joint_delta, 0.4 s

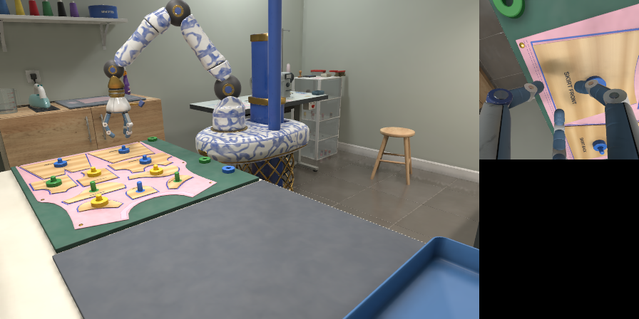R joints 35 25 6 109 -3 45 -73, 440 -224 78, 2 -1 -100, 71 71 0, 53, tips 0 -35 146, 30 17 146, -29 17 146. Torso joints 478. Base. Camera 910 1082 386, -61 -73 -32, -76 65 -3

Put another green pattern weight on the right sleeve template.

R599418484632513456381500t500501500i500500500m500500500 B500500500
